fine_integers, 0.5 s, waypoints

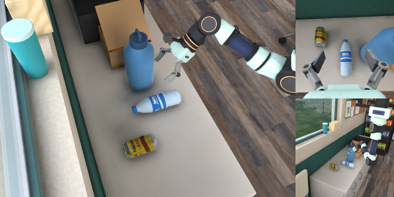R 326 -218 232, 71 0 -71, 0 -100 0, 96. Camera 597 378 992, -20 -54 -82, -94 35 0
32581,-21803,23214,29012,40,11977,9597

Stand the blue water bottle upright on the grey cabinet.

33125,-21843,10212,30219,45,8487,9600
